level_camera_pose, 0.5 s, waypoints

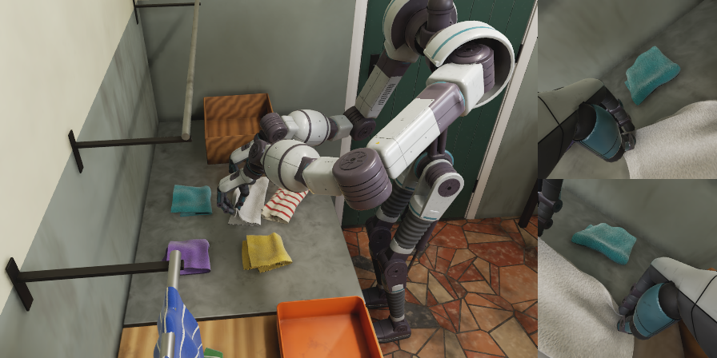R -107 1087 1438, -1 100 0, -100 -1 3, 5, tips 22 42 155, 30 66 156, 6 69 156. L -125 1051 1232, 4 100 0, 100 -4 5, 1, tips 23 -50 151, 30 -72 154, 6 -71 154. Base. Camera 1913, 0 60 80, 100 1 0
R473772610499600500400499503005t500500500i500500500m500500500 L469763558504600500600496505001t500500500i500500500m500500500 B500500500

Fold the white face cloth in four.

R474773610500600500400500503000t502526490i499483492m501489495 L469763558504600500600496505000t501487495i499510497m500505498
